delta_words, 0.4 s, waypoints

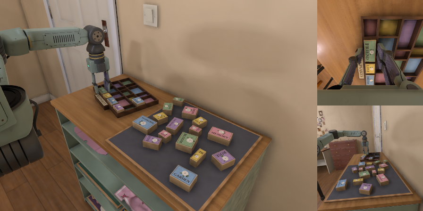R -266 452 865, 0 100 0, 83 0 56, 37. Base. Camera 494, 0 53 84, 100 0 0

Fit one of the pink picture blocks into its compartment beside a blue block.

R right 3 up 22 near 1 tipaway 0 open 26 B500500500
